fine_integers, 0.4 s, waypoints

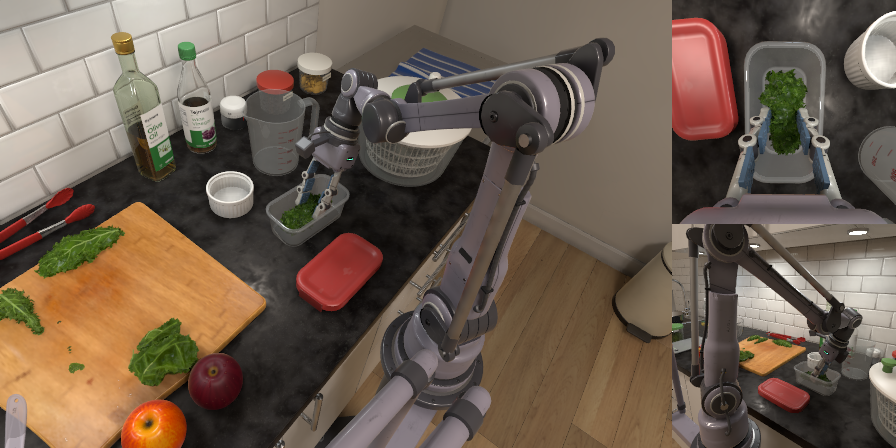R 334 -84 48, 4 39 -92, 99 -12 0, 35. Camera -17 390 656, 35 -57 -75, -79 -61 10
33372,-8355,4831,-21251,-18901,-4272,3462

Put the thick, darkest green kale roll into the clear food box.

32156,-7878,10158,-21167,-18994,-4240,6353
